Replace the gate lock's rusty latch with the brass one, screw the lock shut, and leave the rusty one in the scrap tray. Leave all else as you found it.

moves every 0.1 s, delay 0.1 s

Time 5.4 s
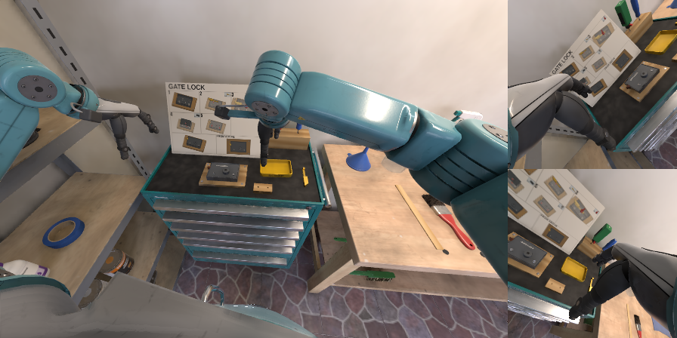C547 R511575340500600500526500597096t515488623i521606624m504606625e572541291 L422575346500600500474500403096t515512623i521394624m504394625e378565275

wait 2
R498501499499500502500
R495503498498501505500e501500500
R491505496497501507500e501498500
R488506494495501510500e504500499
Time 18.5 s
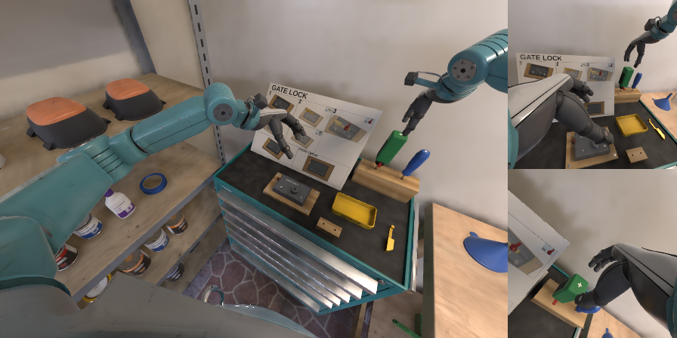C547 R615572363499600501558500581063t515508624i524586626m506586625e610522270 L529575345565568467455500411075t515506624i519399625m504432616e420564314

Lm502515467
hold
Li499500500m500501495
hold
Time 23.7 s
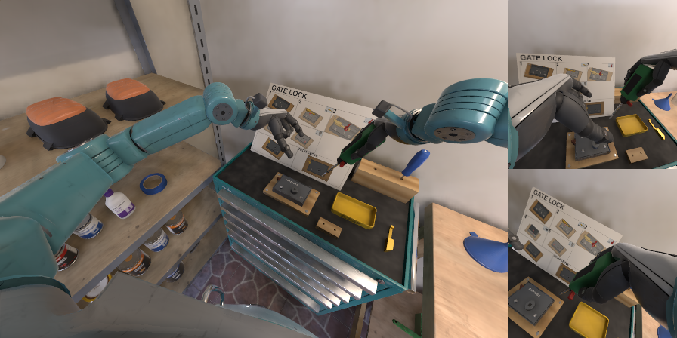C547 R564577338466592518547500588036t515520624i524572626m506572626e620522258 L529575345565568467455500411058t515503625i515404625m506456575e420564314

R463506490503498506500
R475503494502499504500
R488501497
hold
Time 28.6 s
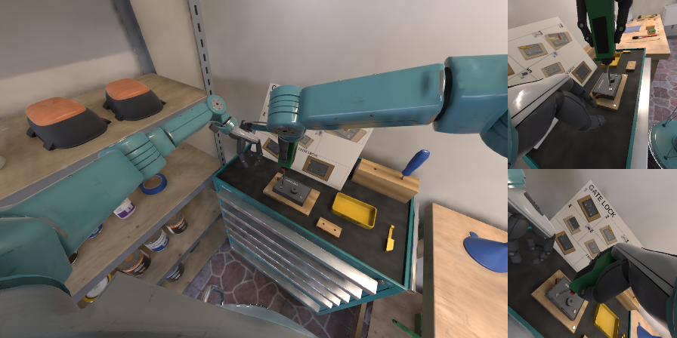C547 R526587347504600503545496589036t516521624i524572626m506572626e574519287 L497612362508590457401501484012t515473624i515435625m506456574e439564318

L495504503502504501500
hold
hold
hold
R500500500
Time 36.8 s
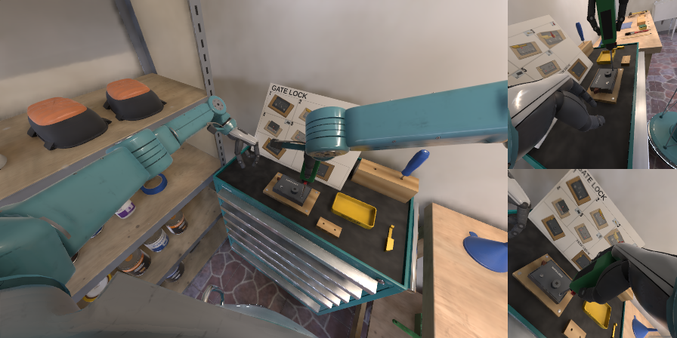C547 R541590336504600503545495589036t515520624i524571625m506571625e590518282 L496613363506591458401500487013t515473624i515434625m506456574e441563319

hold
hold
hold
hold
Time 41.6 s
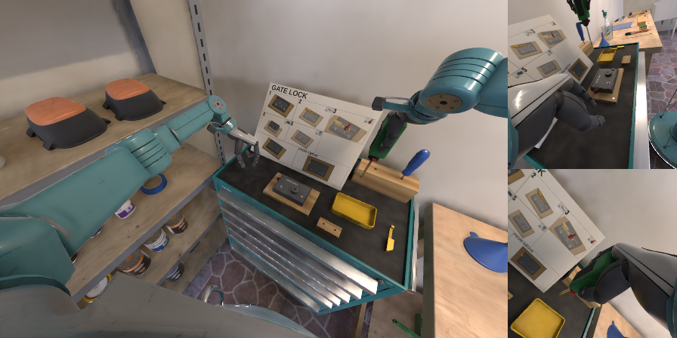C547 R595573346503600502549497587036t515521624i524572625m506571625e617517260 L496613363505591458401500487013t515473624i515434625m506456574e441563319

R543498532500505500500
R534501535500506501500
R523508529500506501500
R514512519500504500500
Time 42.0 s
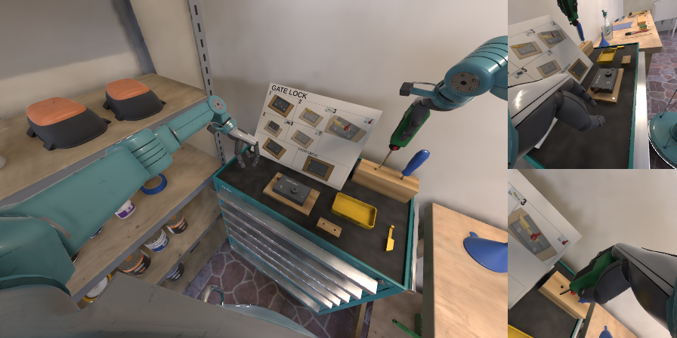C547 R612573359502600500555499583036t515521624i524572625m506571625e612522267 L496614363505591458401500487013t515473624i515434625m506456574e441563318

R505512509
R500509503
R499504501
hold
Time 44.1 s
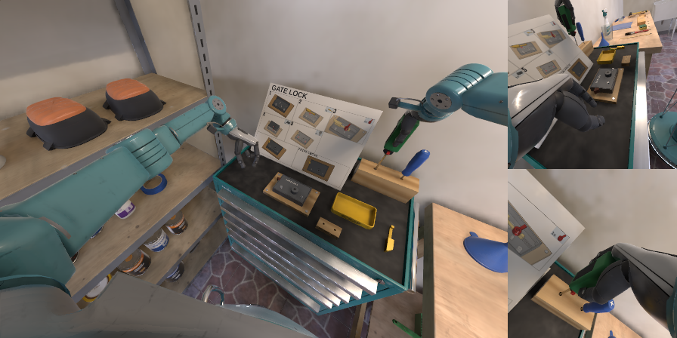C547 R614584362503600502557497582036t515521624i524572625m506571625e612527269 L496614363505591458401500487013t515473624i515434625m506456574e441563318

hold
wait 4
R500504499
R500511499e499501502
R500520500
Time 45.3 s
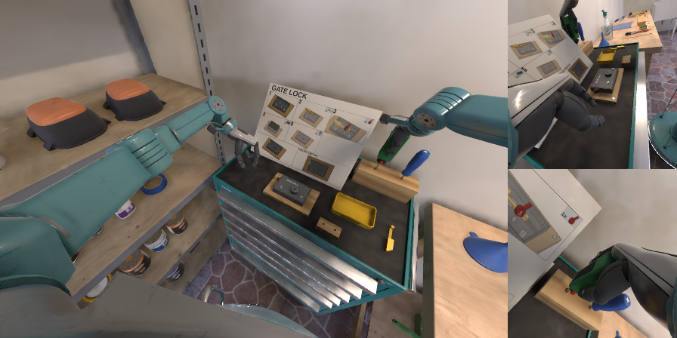C547 R614596362503600502557497582036t515521624i524572625m506571625e612532270 L496614363505591458401500487013t515473624i515434625m506456574e441563318

R500502499
R500499500
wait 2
R500500500t501515497i499492498m500492498
Rt501500500i500499500m500499500
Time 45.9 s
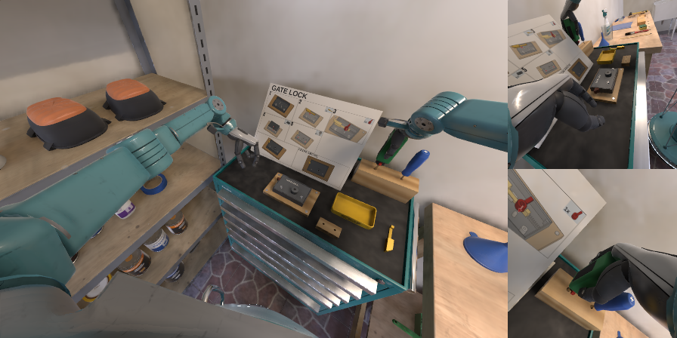C547 R615597362503600502557497582036t516521624i524572625m506571625e612532270 L496614363505591458401500487013t515473624i515434625m506456574e441563318

R500500500t500499500i500501500m500501500
Rt500499500i500502500m500502500
Rt499499500i500502500m500502500
Rt500498500i500503500m500503500
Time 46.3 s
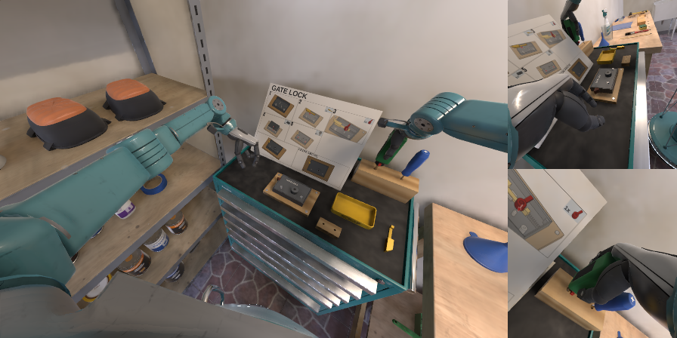C547 R615597362503600502557496582041t516518624i524574626m506574626e612532271 L496614363505591458401500487013t515473624i515434625m506456574e441563318

Rt499493500i500507500m500507500
Ri500508500m500508500 Lt500501500i500497501m500500501
Lt500509501i500488502m499499509
Lt500523502i503476502m498486535
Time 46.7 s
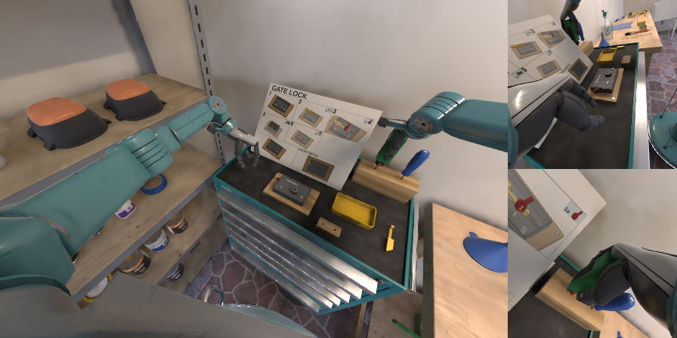C547 R615597362503600502557496582054t515512624i524581626m507581626e612532271 L496614363505591458401500487014t515473624i515433626m506456575e441563319

Lt501530500i506468499m499464547
Lt500530497i507473497m499443539
Ri499500500 Lt500520497i506483497m502456518
Lm502470503
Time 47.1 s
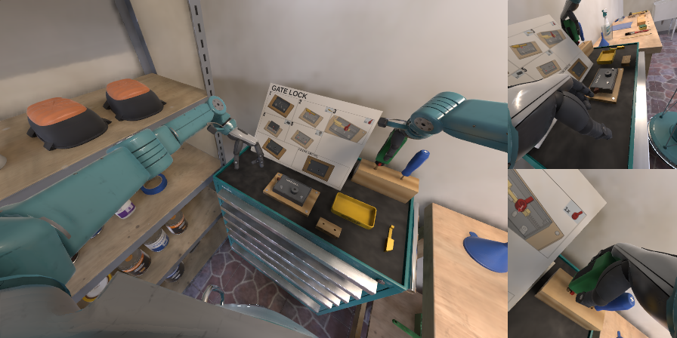C547 R615597362503600502557496582056t515511624i524582626m507582626e612532271 L496614363505591458401500487084t515505625i521399625m505413625e441563319

hold
Lm500493499
R500496500t500501500 L502499499500498501500t500495501i500505501m500508499
R500488500 L505499497501493502500t500490501i500511501m500512500
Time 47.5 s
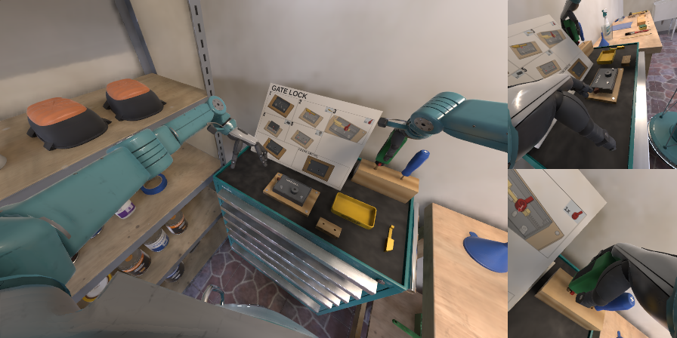C547 R615597362503600502557497582057t515511624i523583626m507582626e612532270 L496614363506591458401500487096t515512623i524394624m506395625e441564318

R500475500 L510498495502487504500t500485501i500512501m500512500
R499460500 L517496491504479505500t500487500i500512500m500512500
R497452498500499500500e500477494 L522495488505474506500t500488500i500511500m500512500
R494452496499496501500e500476493 L525494485505471506500t500487500i500511500m500512500e473498496
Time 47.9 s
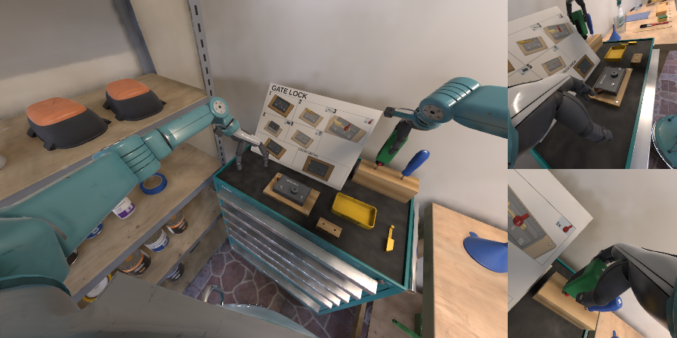C547 R614584362503600502557496582056t515511624i523583626m507582626e612526269 L502613360508593464407494465071t515496624i524409626m506411625e428567316

R487462492499491503500e505482488 L526494484505470507500t500486500i500511500m500512500
R477476486499484505500 L527493485505469507500t500489500i500511500m500510500
R470491481498478507500 L528494485505469506500t500497500i500505500m500505500
R466501479497474509500 L528494485505469506500t500498500i500505500m500503500
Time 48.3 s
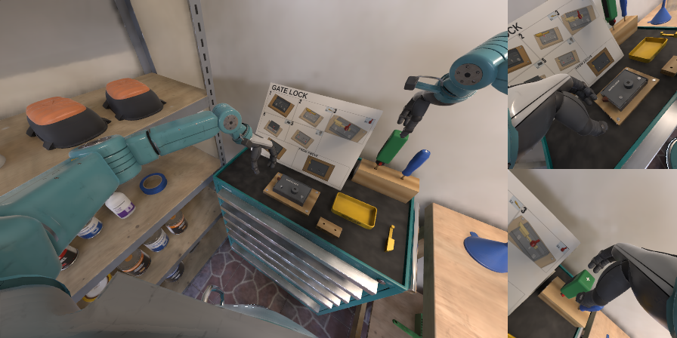C547 R607570358498600501542500591056t515511624i523583626m507582626e616520263 L512610355511596475431490428043t515482624i524423626m506425625e426564316

R467512481497471510500 L528494486505469507500i500502500
R471522484498471510500 L528494487506469507500t501489498i500507499m500506499
R478531487498471510500 L528493487506469507500t500499500i500501500m500501500
R483537490497471510500 L528494487506469508500t500491499i500505499m500504499
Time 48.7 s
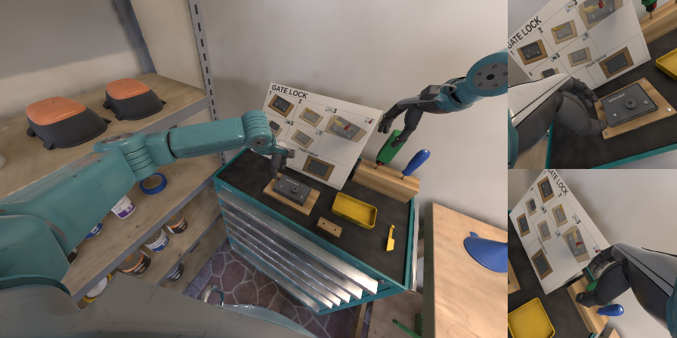C547 R593576350486599494503506600056t515511624i523583626m506582626e621528259 L524608349510599488470492405033t516477624i524428625m506429625e442564318

R485541492497471510500e498531508 L526497487505470508500t499504501i500498500m500497501
R484542493498471510500e493531513 L525500488504472507500
R484541492498471510500 L520506490504477506500
R485542492498471509500 L513516492503485504500t500502500m500499500
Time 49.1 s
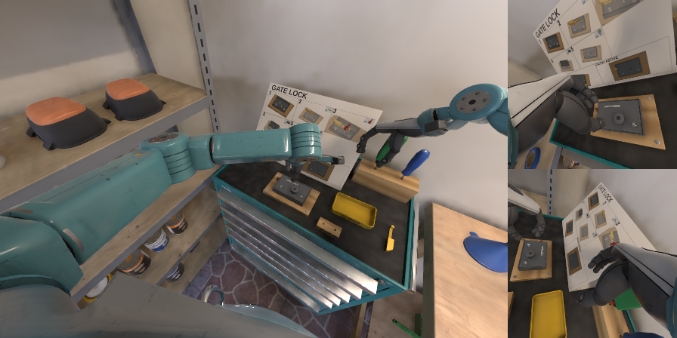C547 R586593346477596482461507592056t515511624i523583626m506582626e618542264 L534607344503600498511497401036t515479624i524427625m506427626e465563315

R485540493498472509500 L506521496502492502500
R485538493498474508500 L502519499
R487531494499478507500 L500513500
R491522495499484505500
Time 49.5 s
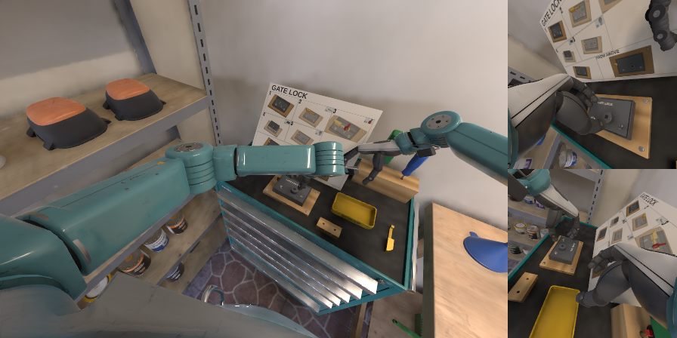C547 R580609342474592470428503569056t515511624i523583626m506582626e607554273 L537614343500600500522500402038t515480624i524427625m506427625e469567312

R496513497500491502500
R498505499500496500500
R500501500
hold
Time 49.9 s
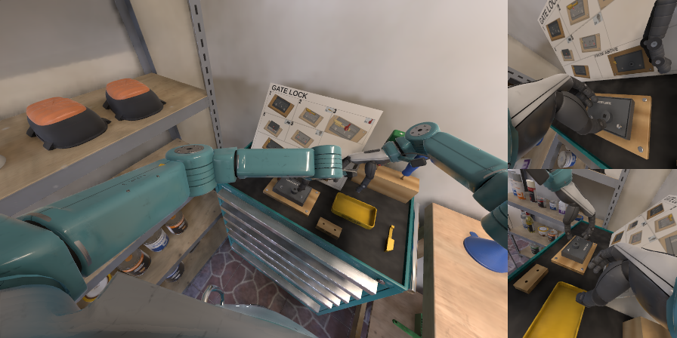C547 R578613341475591466420500560056t515511624i523583626m506582626e601557277 L537615343500600500522500402038t515480624i524427625m506427625e469567313

hold
hold
Rt500497500i499503500m500495498
Rt500490501i497511501m499481489
Rt500482500i494515500m499467471
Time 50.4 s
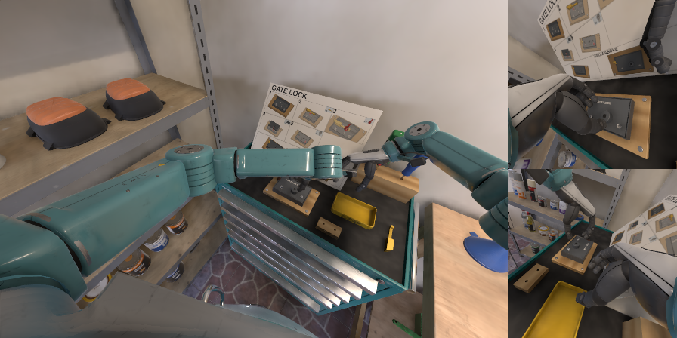C547 R579613341475591466420500560058t515508625i522587626m506575623e601557277 L537615343500600500522500402038t515480624i524427625m506427625e469567313

Rt500480499i494519498m500468458
Rt501486498i495513498m501483464
Rm501494478
Rt500497499
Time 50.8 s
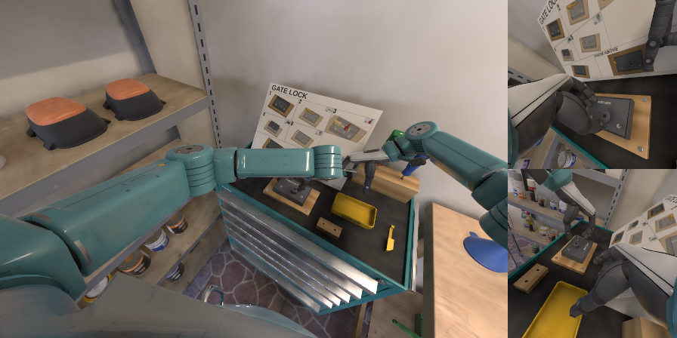C547 R579613341475591466420500560071t515488623i516605624m506545579e601557277 L537615343500600500522500402038t515480624i524427625m506427625e469567313

Rm500499496
Rt500502501i500497501 L500501500
Rt500508501i500492501 L500505499
Rt500513501i499487501 L500510499
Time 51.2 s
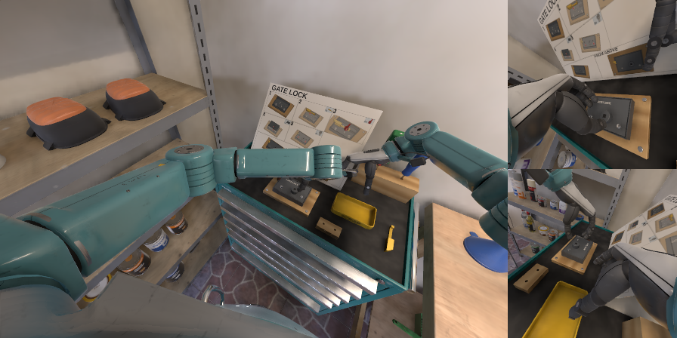C547 R579613341475591466420500560067t515490624i516601625m506544575e601557277 L537616343500600500522500402038t515480624i524427625m506427625e469567312

Rt500515501 L499515499499499500500
Rt500513500i500494499 L499517500
Rt500513500i500494499 L500515500500500500500
Rt500513500i500490500 L500511500
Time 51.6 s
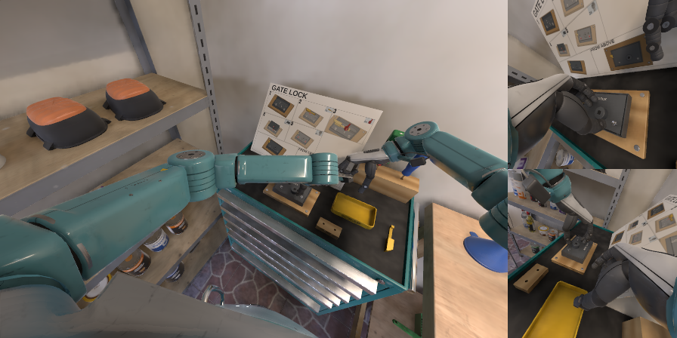C547 R579613341475591466420500560044t515508624i515589626m506544575e601557277 L537622343500600499522500403038t515480624i524427625m506427625e469571311

Rt500512500i500489500 L500506500
Rt500510500i500489500
Rt500509500i500488500
Rt500508500i500488500 Lt500497500i500502500m500503500
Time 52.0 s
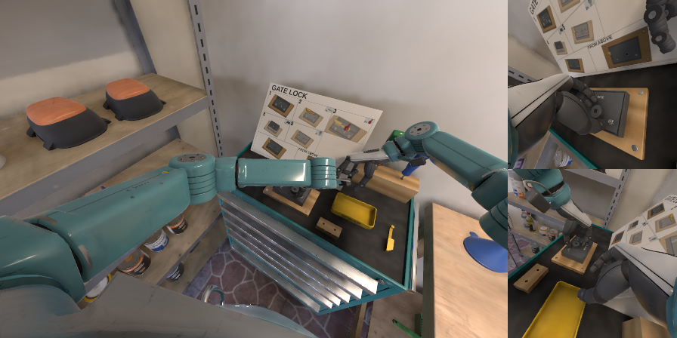C547 R579613341475591466420500560023t515521624i515575626m506544575e601557277 L537624343500600500522500403038t515480624i524427625m506427625e469571311

Rt500499500i500496500m500500499 Lt500495500i500504500m500505500
Rt501506499i501491498m500500498 Lm500505500
Rt500503500i500497500m501500500 Lt500496500i500504500m500505500
Rt500504499i500494499 Lt500496500i500504500m500505500
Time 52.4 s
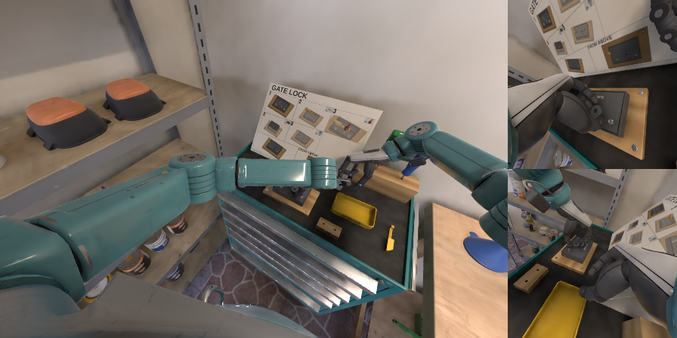C547 R579613341475591466420500560013t516526624i516565625m506544573e601557277 L537624343500600500522500402028t515475624i524431625m506432625e469571311

Rt500508498i501490498m500500498 Lt500496500i500504500m500505500
Rt500501500i500499500m499500500 Lt500496500i500504500m500505500
Ri499504501 Lt500501500i500504500m500505500
Li500504500m500501500
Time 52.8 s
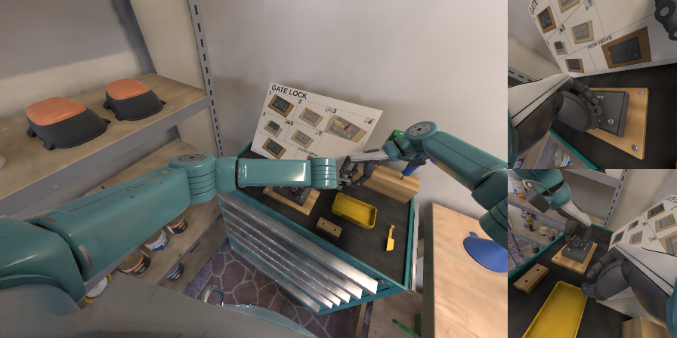C547 R579613341475591466420500560009t515529624i516562625m506544573e601557277 L537624343500600500522500402021t515473625i524436625m506437626e469571311

Rm500500501 L500500500i500504500
Lt500499500i501500500m500502499
Rt500499500 Lt501492498i500502499m500505498
Ri500501500 Lt501486496i499505498m500508497
Lt502482495i498508497m500509496
hold
Lt501484496
Lt501487496i499506498m499507497
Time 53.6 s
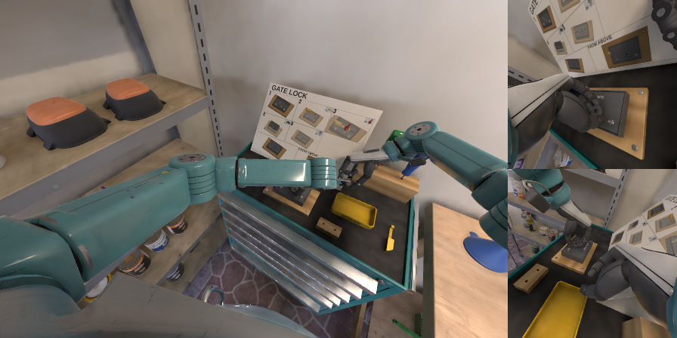C547 R579613341475591466420500560012t515528624i515566625m506544574e601557277 L537624343500600500522500402018t515471624i523438625m506439625e469571311

Lt501489497i499504499m499506498
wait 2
L500498500
L500496500
L500494500e500494503
L500494500
L500494500t500489497i499506498m500507497
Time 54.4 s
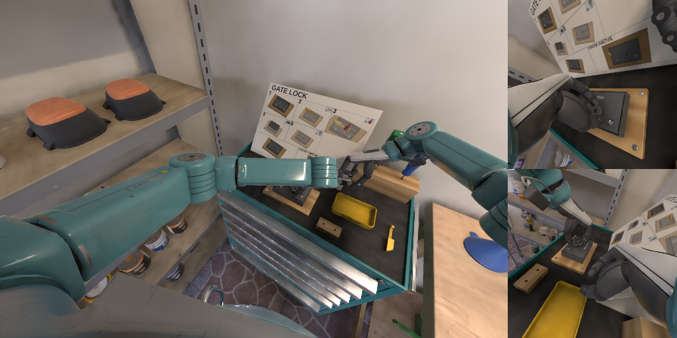C547 R578613341475591466420500560012t515528624i515566625m506544574e601557277 L537622343500600500522500402018t515471624i523437625m506438626e469570311

L499495500
L499496500t500488497m500508497
Lt501486496i499507498
Lt501484496m500509496
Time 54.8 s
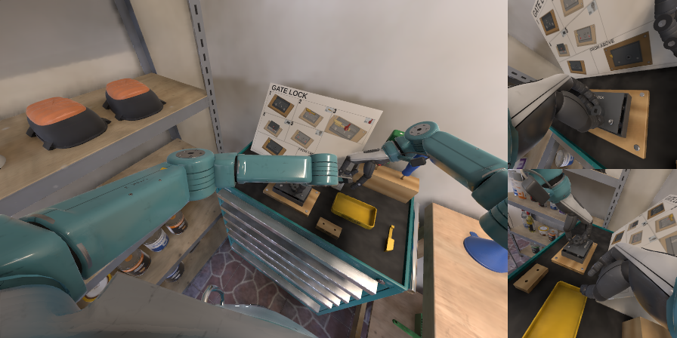C547 R579613341475591466420500560012t515528624i515566625m506544574e601556277 L536621342500600500522500402018t515471624i523438625m506439626e469569312

hold
hold
hold
L500495500
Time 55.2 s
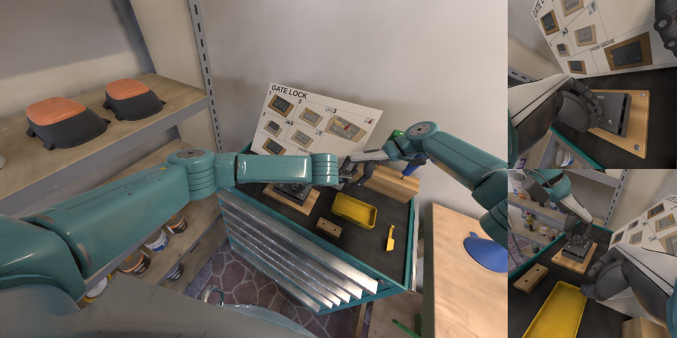C547 R579613341475591466420500560012t515528624i515566625m506544574e601556277 L536621343500600500522500402018t515471624i524438625m507438626e469569312

L500490500
L500483500
L498477501
L490471504500502500500
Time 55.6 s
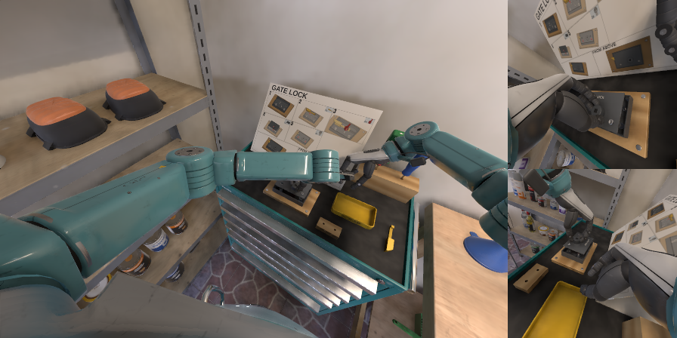C547 R579613341475591466420500560012t515528624i515566625m506544574e601557277 L536616343500600500522500402018t515471624i524438625m507438626e468567313

R499500500 L482467506500504500500
R496499500501500500500 L472463510500505500500
R491499500502500498500 L466462512500506501500e462474516
R480498500505501496500 L463461514500507501500e458466516
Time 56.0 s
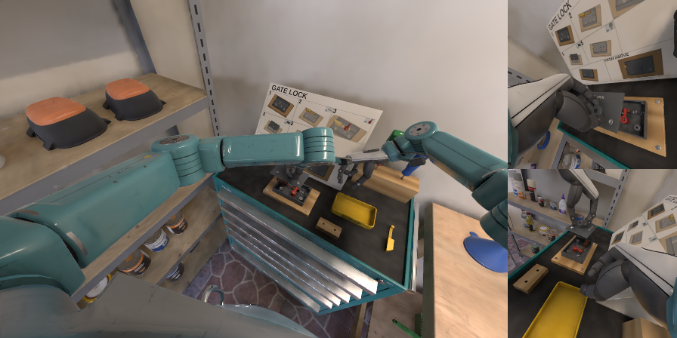C547 R578613341475591467420500560012t515527624i515566625m506544574e603556276 L528602346500600500517500401018t515471624i524438625m507438626e456560318

R468496500508501493500e521490486 L465459513500508500500e459470511
R458495500511501491500e518487488 L469456509500507500500e466475506
R451495500513502490500e511485494 L475451506500505500500e475473503
R451498499513502491500e503487500 L482448503500504501500e481462503
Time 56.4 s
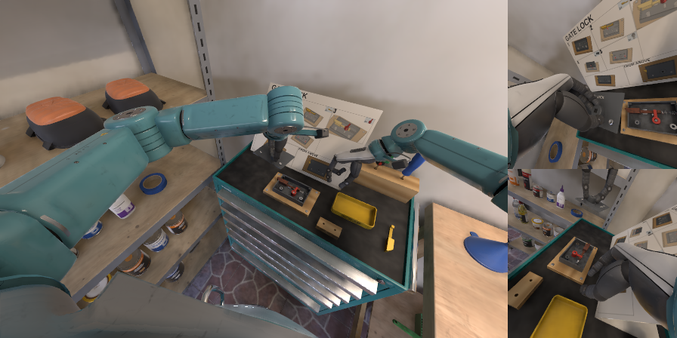C547 R564612342486597479421502562012t515527624i515566625m506544574e610551272 L514584350500600500506500400018t515471624i524438625m507438626e442548322

R455502499511501493500e496489505 L486446501500504501500e484452501
R461508500509500495500e491493509 L488445500500504500500e485449497
R467512500507500496500 L488444500499504500500e486455494
R472513500505500497500 L487444500499504500500e489459492
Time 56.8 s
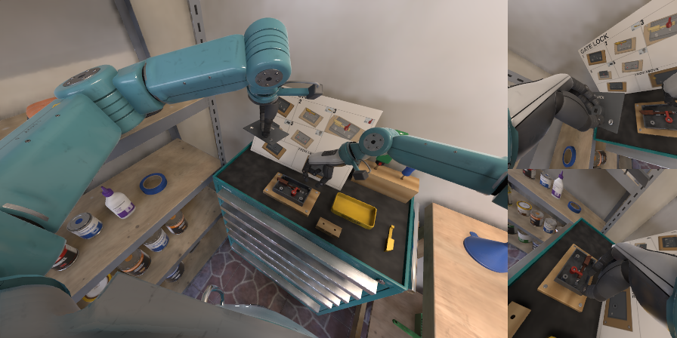C547 R546614342495600494422500563012t515527624i515566625m506544574e606548275 L508562351500600500500500400018t515471624i524438625m507438626e436528321

R476513500504501497500 L488444500500504500500e490461490
R482511500503501498500 L489447500500503500500e493467490
R488506500502500499500 L490451500500503500500e495470489
R495503500 L492463500e495474489
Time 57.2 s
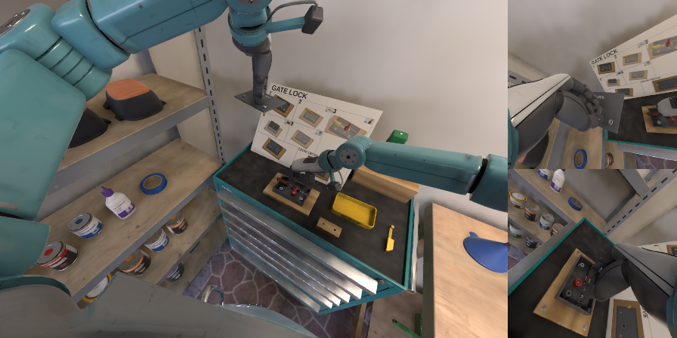C547 R537619343499600499423500564012t515527624i515566625m506544574e602548278 L503540351500600500495500400018t515471624i524438625m507438626e432514317

L495475500501502500500e496482492
L497487500m499510495
hold
hold
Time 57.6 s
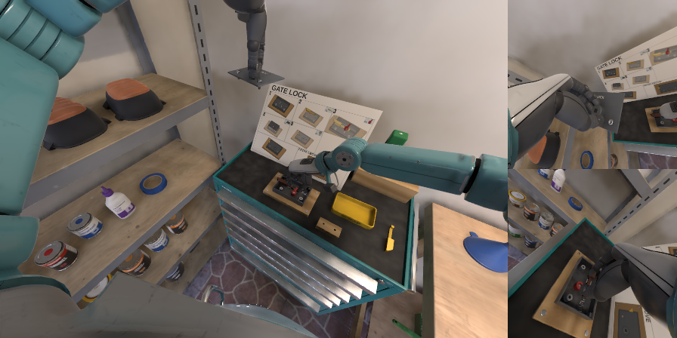C547 R536619343499600500423500563012t515527624i515566625m506544574e602548278 L501530351500600500492500400018t515471624i524438625m506439625e431509315

hold
hold
R500504500
R500510500500500499500
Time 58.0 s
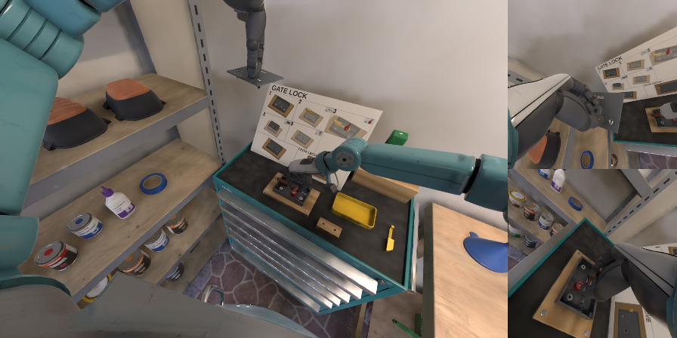C547 R536620343499600500423500563012t515527624i515566625m506544574e602548278 L501530351500600500492500400018t515471624i524438625m506439625e431509315

R500516500
R500518500
R500516500
R500511500501500500500
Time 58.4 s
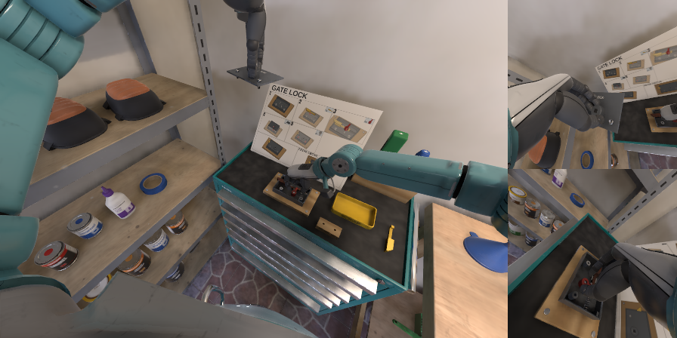C547 R537627343500600499423500563012t515527624i515566625m506544574e600552279 L501531351500600500492500400018t515471624i524438625m506439625e431509315

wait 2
R500500500
Rt500502500i500497500
Rt500504500i500495500
Ri500495500
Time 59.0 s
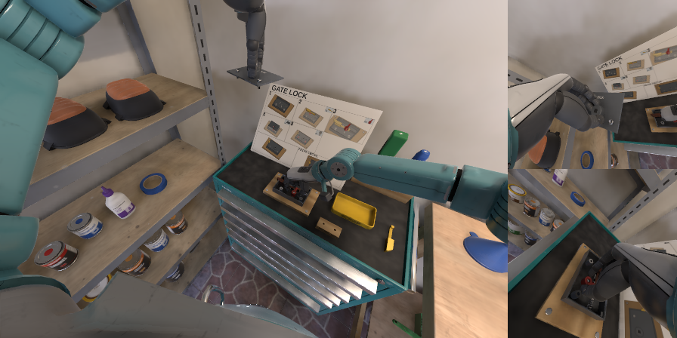C547 R536628343500600500423500563011t515528624i515565626m506544574e600553279 L501531351500600500492500400018t515471624i524438625m506439625e431509315

Rt500504500i501494500
Rt500499500i501494500
Rt500501500i500498499 Lt500485495
Rt500506499i500494498m500500498
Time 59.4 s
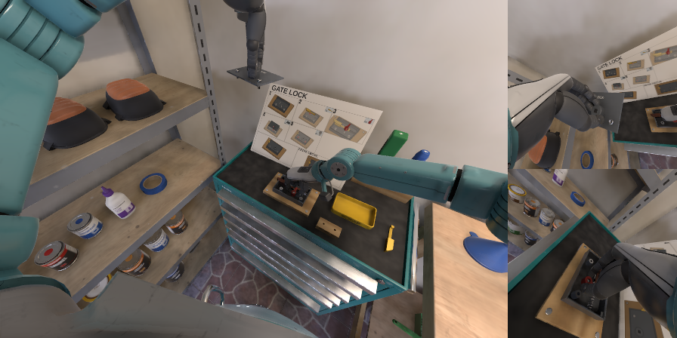C547 R536628343500600500423500563007t515529624i516560626m506544574e600553279 L501531351500600500492500400018t515471624i524438625m506439625e431509315

Rt501512497i501492497m500500497
Rt501513496i502490496
Rt501513496i502489496m500500497
Rt501508498i501492498m500500497
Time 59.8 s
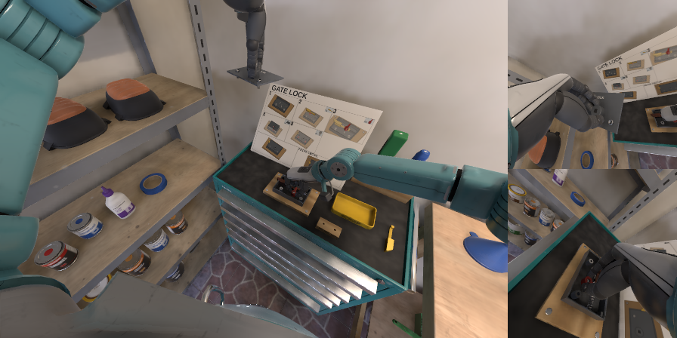C547 R536628343500600500423500563005t515531624i516559625m506544572e600553279 L501531351500600500492500400018t514471624i524438625m506439625e431509315

R500500500t500505499i500495499m500500497
Rm500500497
Rt501506499m500500497
R500499500m500500497
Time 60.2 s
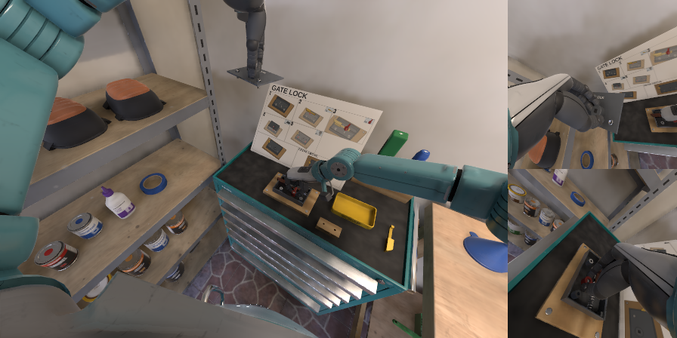C547 R536628343500600500423500563006t515531624i516559626m506544568e600553279 L501531351500600500492500400018t514471624i524438625m506439625e431509315

R500497500
R500493500
R500488500
R501483499
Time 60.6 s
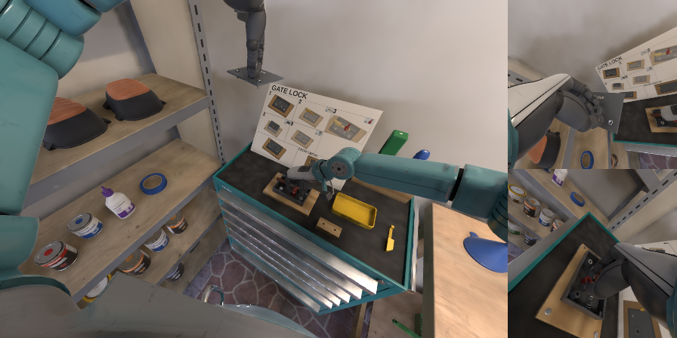C547 R537626343500600500423500563006t515531624i516559626m506544566e601552278 L501531351500600500492500400018t514471624i524438625m506439625e431509315

R501480498500501500500
R506480494500503500500
R514484488500506500500e517482490
R524490479499510500500
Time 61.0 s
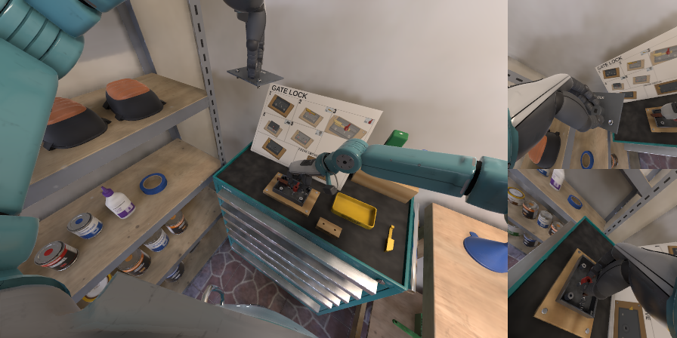C547 R538618341500600501425500566006t515531624i516559626m506544566e605546276 L501531351500600500492500400018t514471624i524438625m506439625e431509315

R533495471499514500500i501494498
R539499467500516500500t501508498i501493498m500500499
R540501465500517500500t501509497i501492497m500500498
R540501465499518500500t501510497i501491497
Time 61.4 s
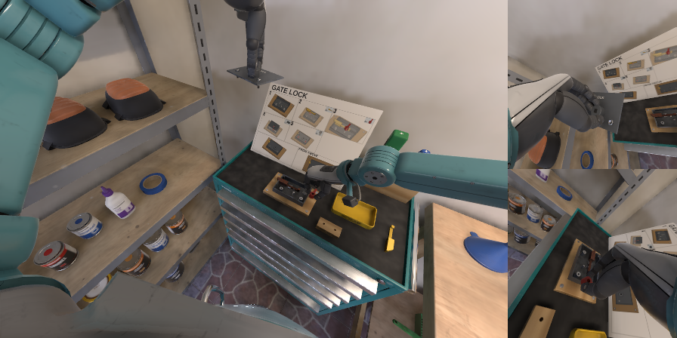C547 R553616329500600501439500580006t515531624i516559626m506544566e620543262 L501530351500600500492500400018t514471624i524438625m506439625e431509315

R540501465499518500500t501511497i502490497m500501498
R541502465500518500500t501512496i502489496
R540502465500518500500
R536505468499516500500t501510497i501490497m500500499
